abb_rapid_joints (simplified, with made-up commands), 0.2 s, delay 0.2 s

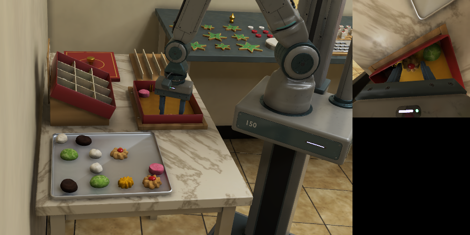R joints 58 30 -6 134 12 16 -90, 215 -318 10, 0 0 -100, 26 -97 0, 50. Torso joints 565. Base. Camera 1488 283 755, -80 -37 -47, -46 88 10
MoveAbsJ [58.4,30.3,-6.3,134.3,11.9,16.0,-90.1], v10, fine, tool0;
g_MoveTo 49.9;
Set_torso [565.0];
Set_base [0.0,0.0,0.0];

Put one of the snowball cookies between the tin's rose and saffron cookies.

MoveAbsJ [49.5,24.4,-12.5,130.2,11.7,26.5,-82.7], v200, fine, tool0;
g_MoveTo 50.5;
